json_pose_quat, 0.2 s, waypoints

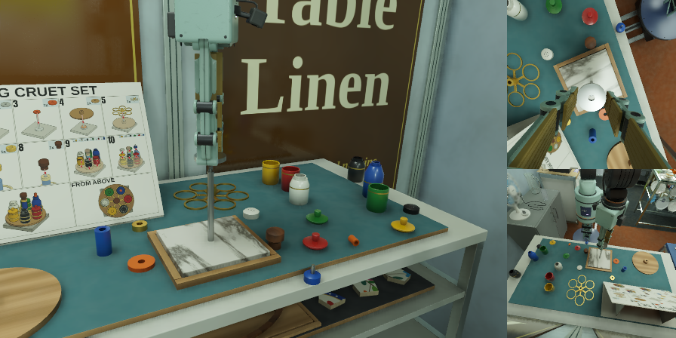R 771 211 208, 0 0 -100, -87 50 0, 53. Camera 174 451 381, 83 -45 -32, -47 -88 3
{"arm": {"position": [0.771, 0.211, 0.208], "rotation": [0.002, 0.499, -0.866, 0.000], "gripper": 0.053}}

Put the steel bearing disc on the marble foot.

{"arm": {"position": [0.771, 0.211, 0.204], "rotation": [0.001, 0.499, -0.867, 0.000], "gripper": 0.049}}
